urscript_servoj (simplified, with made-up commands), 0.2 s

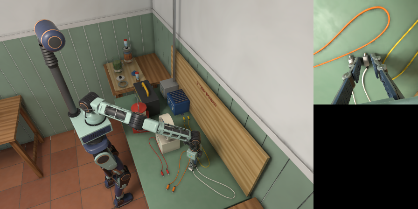R joints 64 87 46 36 -51 67 -149, 466 -541 822, 2 -2 -100, 92 39 1, 30. Torso joints 439. Base. Camera -112 -1129 2149, 35 64 -69, 85 -53 -5
servoj([1.1150, 1.5185, 0.8038, 0.6273, -0.8926, 1.1709, -2.6068])
rq_move(200)
set_torso([0.439])
set_base([0.000, 0.000, 0.0000])

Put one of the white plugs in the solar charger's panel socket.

servoj([1.1040, 1.5423, 0.8018, 0.5940, -0.8918, 1.1692, -2.6247])
set_base([0.000, 0.000, 0.0002])
